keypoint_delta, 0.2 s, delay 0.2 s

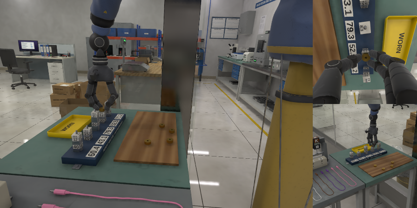R -225 269 792, 0 100 -1, -98 0 17, 16, tips 0 -20 177, 15 19 178, -15 17 178. Base. Camera 373, 1 31 95, 100 -3 0

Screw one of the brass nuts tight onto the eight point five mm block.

R501501499483499499515499500t500510496i500491498m500494497 B500500500
